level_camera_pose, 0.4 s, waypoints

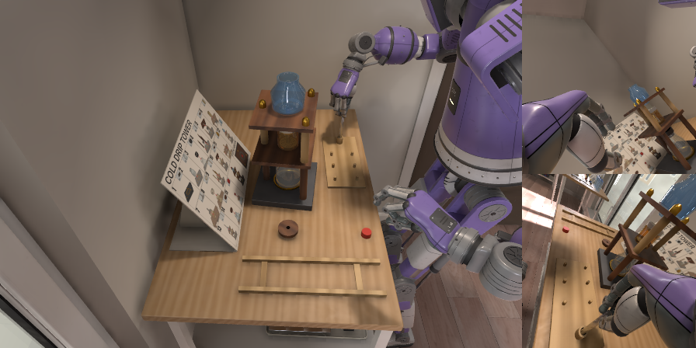R 241 688 1033, 0 100 0, -63 0 -78, 3, tips 15 36 125, 24 54 126, 7 54 126, -10 40 67. L 222 555 478, -54 62 57, 42 78 -45, 34, tips 15 -22 124, 23 -71 126, 6 -71 125, -10 -40 65. Base. Camera 827, -4 68 73, 100 5 0
R560672508500600500437500422003t500500500i500500500m500500500r500500500 L556639370446562557542578455034t500500500i500500500m500500500r500500500 B500500500

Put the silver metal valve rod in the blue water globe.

R560671508500600500438500422000t500503499i500499499m500500499r500500497 Lr500500499
